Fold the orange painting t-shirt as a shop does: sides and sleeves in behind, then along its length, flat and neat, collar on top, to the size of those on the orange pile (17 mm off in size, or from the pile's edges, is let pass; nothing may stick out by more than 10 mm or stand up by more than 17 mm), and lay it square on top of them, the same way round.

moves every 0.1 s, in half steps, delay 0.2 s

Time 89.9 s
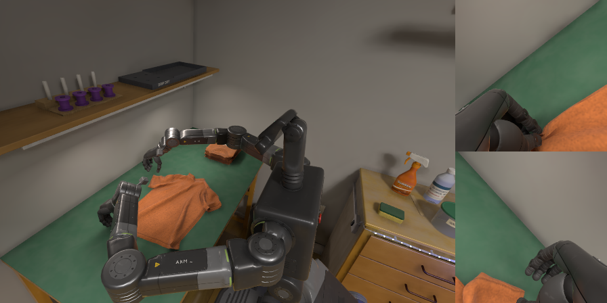C531 R422676484500600500401500515033t515523625i521571626m505571625r487572622l472574609e523626496 L406682408502600499593498464000t515460625i522449626m502452626r487453622l472451609e456631324

R505530507500494498500
R505526505500494498500
R506518503500494500500
R506516503498494500500
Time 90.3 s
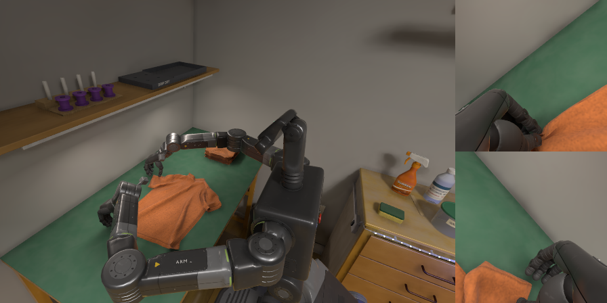C531 R422682485501600500401501512033t515523625i521571626m505571625r487572622l472574609e524629497 L406682408502600499593498464000t515460625i522449626m502452626r487453622l472451609e456631324

R504508503498494500500
R502504500500496498500
hold
hold
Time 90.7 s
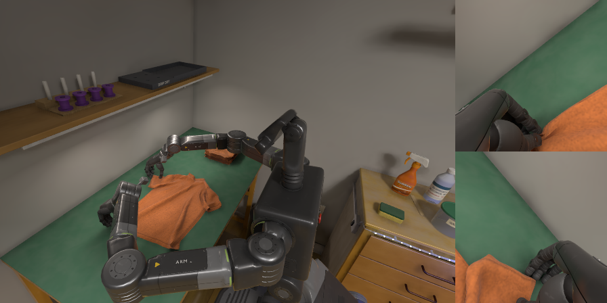C531 R423685486501600499400502508033t515523625i521571626m505571625r487572622l472574609e524631497 L406682408502600499593498464000t515460625i522449626m502452626r487453622l472451609e456631324

R502500500
Rt499499500
hold
R504500501t499506500i500494500m499495500r500494500l500495500
R506500499
R508500499t500506500i500493500m500495500r500494500l500495500
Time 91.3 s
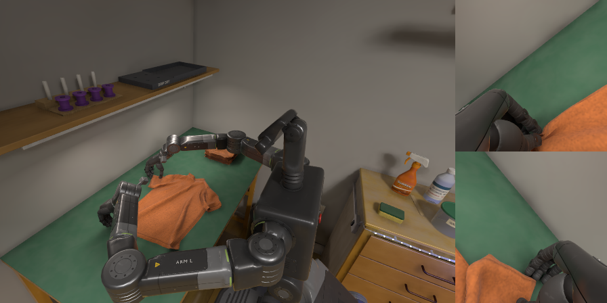C531 R422685486502600500400502508032t515523625i521570626m504570625r487571622l472573609e524631496 L406682408502600499593498464000t515460625i522449626m502452626r487453622l472451609e456631324

R508500499t500506500i500492500m500495500r500494500l500495500
R508500501t500506500i500493500m500495500r500494500l500495500
R508500499t500506499i500492499m500495500r500494499l500495500
R508500499t500507499i500492499m500495500r500494499l500495500
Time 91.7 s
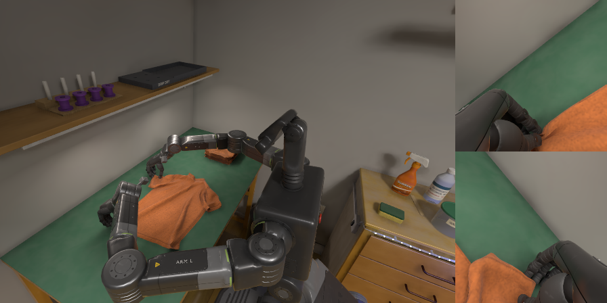C531 R424685486502600500400502508020t515528625i521562626m504564625r487564622l472567609e524631497 L406682408502600499593498464000t515460625i522449626m502452626r487453622l472451609e456631324

R508500499t500506500i500493500m500495500r500494500l500495500
Rt500505500i500494500m500494500l500495500
R508500499t500506500i500493499m500494500r500495500l500495500
R508500501t500508499i500493498m500494500r500494500l500495500
